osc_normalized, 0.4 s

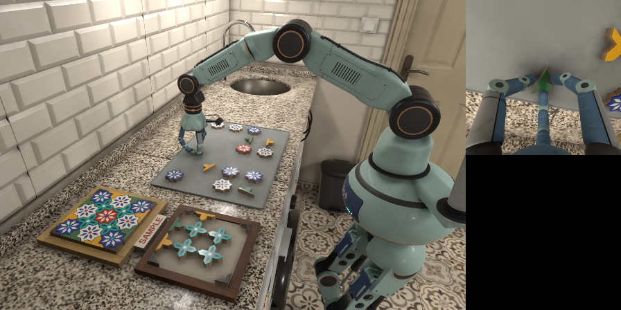R 611 -202 26, 0 0 -100, 53 85 -1, 29, tips 0 -23 146, 20 11 146, -19 11 146. Base. Camera 485 795 596, -1 -86 -51, -100 0 3

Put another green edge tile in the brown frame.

[-0.003, 0.002, -0.007, 0.000, 0.000, 0.000, 0.66, 0.000, 0.020, 0.000, -0.025, -0.013, 0.000, 0.020, -0.012, 0.000, 0.000, 0.000, 0.000]
